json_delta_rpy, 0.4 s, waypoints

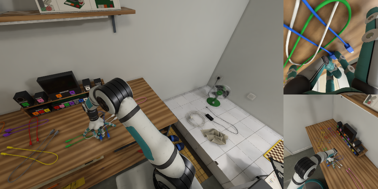R 497 271 16, -31 1 -95, -95 6 31, 26, tips 0 28 100, 112 -36 130, 13 12 151, -13 11 151, -111 -36 129. Base. Camera 18 155 783, 67 -30 -68, -41 -91 0

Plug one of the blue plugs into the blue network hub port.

{"arm": {"position": {"x": -0.2, "y": -0.1, "z": 18.6}, "rotation": {"roll": 0.0, "pitch": -0.3, "yaw": 0.0}, "grip": 0.07, "thumb": {"thumb_x": 0.0, "thumb_y": 0.0, "thumb_z": 0.1}, "index": {"index_x": 0.3, "index_y": 0.0, "index_z": -0.2}, "middle": {"middle_x": -13.3, "middle_y": -5.3, "middle_z": -5.1}, "ring": {"ring_x": 13.1, "ring_y": -5.1, "ring_z": -4.9}, "little": {"little_x": -0.8, "little_y": -0.6, "little_z": -0.6}}, "base": {"forward": 0.0, "left": -0.1, "turn_left": 0.0}}
